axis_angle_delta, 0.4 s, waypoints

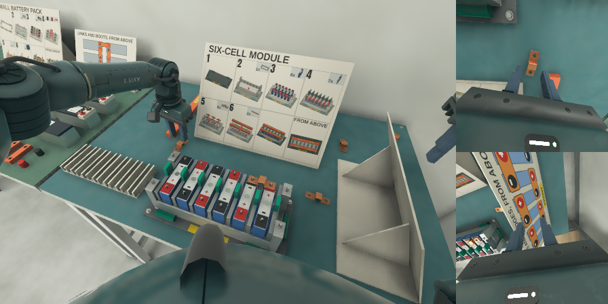R 302 -401 232, 0 0 -100, -49 -87 0, 33. L 605 112 49, 0 -1 -100, 58 82 0, 38. Base. Head -5 47. Camera 108 -7 491, 68 -6 -73, -8 -100 0

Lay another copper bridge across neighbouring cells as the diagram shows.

right position: 0.0 0.0 0.0
left position: -0.2 0.1 -3.4; rotation: 0.01 0.03 1.00 0.5
base: 0.0 0.0 0.0
